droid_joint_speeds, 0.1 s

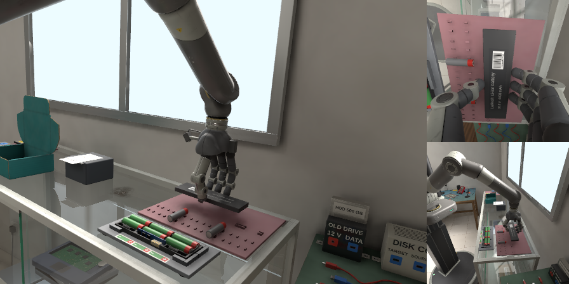R joints -7 51 22 81 -38 60 -13, 661 236 62, 0 1 -100, 85 52 1, 54, tips 0 -41 176, 30 36 178, 0 36 178, -30 36 178. Torso joints 897. Base. Camera 315 -473 352, 43 88 -19, 90 -42 8

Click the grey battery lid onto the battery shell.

[0.24, -0.46, 0.04, 0.88, 0.14, -0.48, 0.19, 0.74, 0.000, 0.000, 0.000, 0.000, 0.000, 0.000, 0.000, 0.000, 0.000, 0.000, 0.000, 0.000, 0.000, 0.000, 0.000, 0.00]
